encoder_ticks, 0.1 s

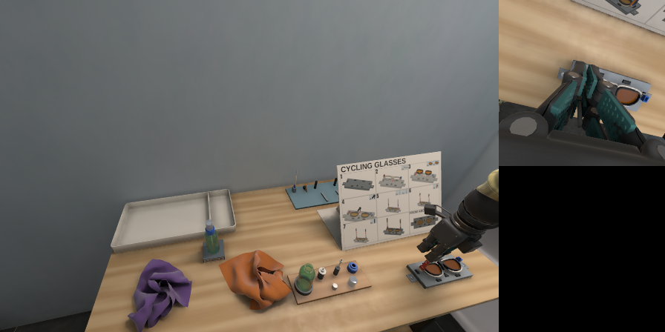R joints 150 17 -27 125 21 -17 -70, 545 -491 103, 12 3 -99, 31 -95 1, 3. Torso joints 613. Base. Camera 138 7 678, 81 7 -59, 9 -100 0
3750,2239,1736,3473,2287,1859,1255,3,613,0,0,2048

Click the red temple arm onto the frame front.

3748,2241,1737,3473,2286,1863,1254,0,613,0,0,2048
